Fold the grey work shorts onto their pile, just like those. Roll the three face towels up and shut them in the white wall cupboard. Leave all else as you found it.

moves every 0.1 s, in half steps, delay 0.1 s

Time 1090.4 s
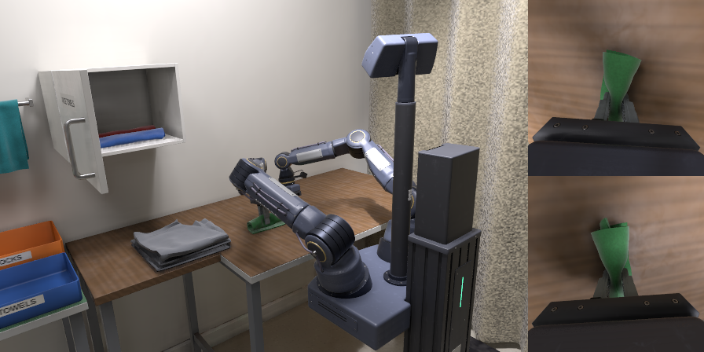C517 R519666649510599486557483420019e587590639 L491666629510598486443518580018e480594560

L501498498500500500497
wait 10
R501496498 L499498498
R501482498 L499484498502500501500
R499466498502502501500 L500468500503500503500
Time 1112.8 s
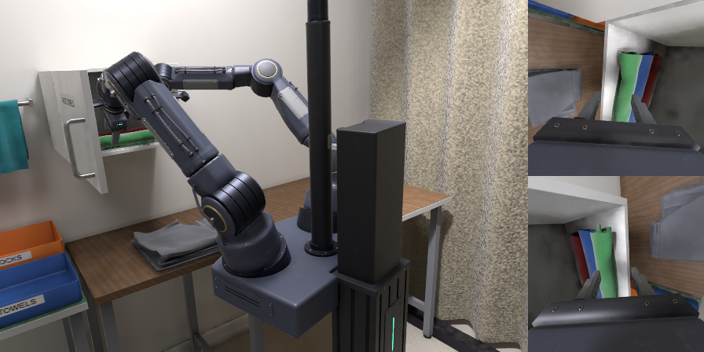C517 R401558590462575554542566438055e502517568 L373557571461574555454433558043e431509468

R564488452 L553482444507488494500
R568488454493498498540e553472504 L556482446507486494500
R567492463493498498540e552476507 L552484448507486494500
R566496470493500498540e551478505 L549486451508486492500
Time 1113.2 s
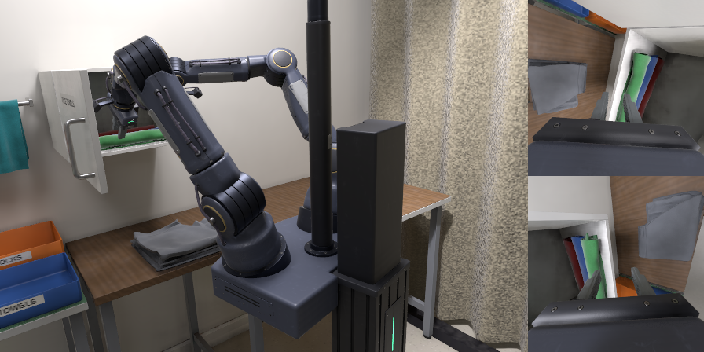C517 R415556581462578551544563436055e513511568 L384554559459572556446432549027e441503456

R564500474491504498540 L545490453509484487500
R568506482487508497540 L545490453512480482500
R568508490484510496534 L542490457514476482500
R572512497482510496500 L540492458514476482500
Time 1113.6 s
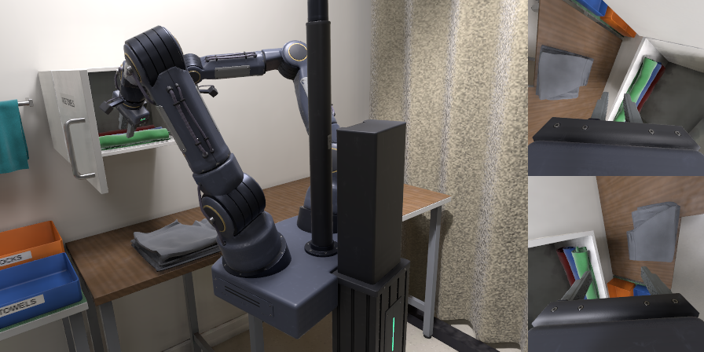C517 R428557577466582546542557429095e524507569 L393552550459572556433434535027e449500446

R577516500482508496500 L540494458513476480500
R580518503485508498500 L539492460513476480500
R581520507485510498500 L539492460513476480500
R582522511484510496500 L537494459514476482500
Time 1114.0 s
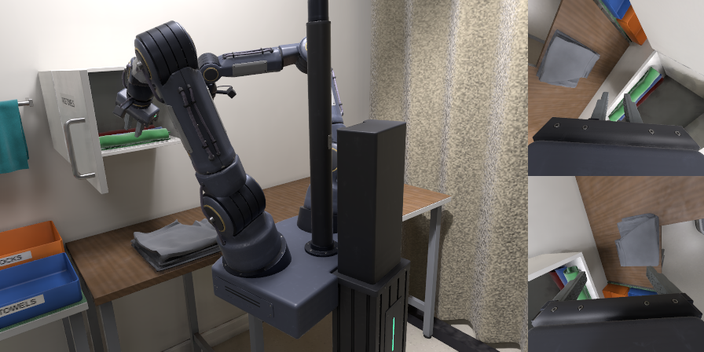C517 R443561578470587538538548421109e538503568 L400551542459572556420442516027e457499438

R582524511482510496500 L536496457513474480500
R580524511484508496500 L536496457513474480500
R577524510485508498500 L536494457513476480500
R575524509484510496500 L535496455513478480500
